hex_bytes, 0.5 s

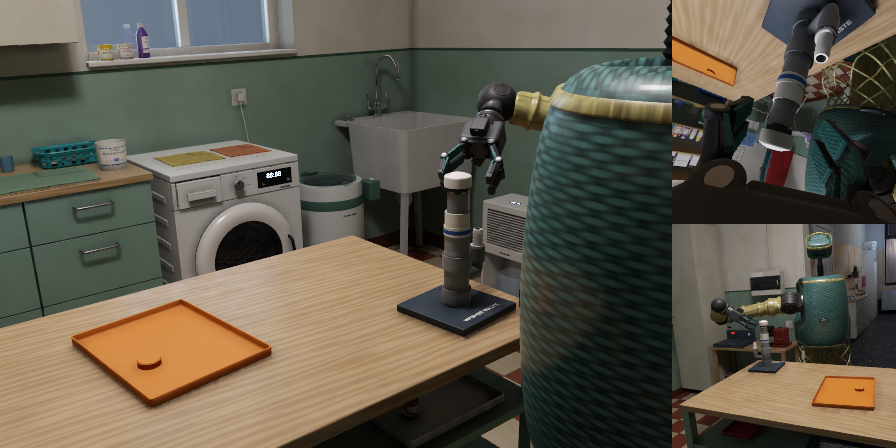R 246 299 1251, -41 55 -73, 87 2 -49, 84. Base. Camera 561, -1 29 96, 100 4 0

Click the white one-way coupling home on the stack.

77680A3917FE7FA804405800800800
